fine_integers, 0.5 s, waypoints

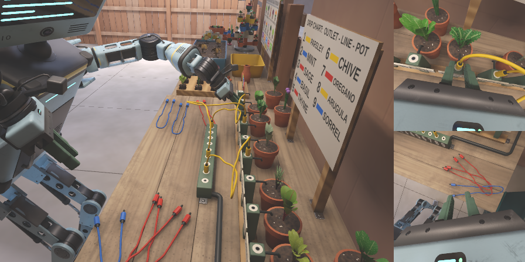R 403 -344 1066, 39 25 -89, 55 -83 1, 27. L 772 259 933, 73 0 -69, -1 -100 0, 24. Base. Camera 691 -724 1370, -9 86 -50, 99 11 2
40262,-34394,106595,-28081,-8515,-6842,2738,77171,25879,93315,28858,-115,12392,2360,0,0,0

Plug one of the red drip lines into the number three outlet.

40264,-34396,106562,-28083,-8514,-6836,2738,76324,25911,94125,28881,-105,12347,2361,4,18,-1
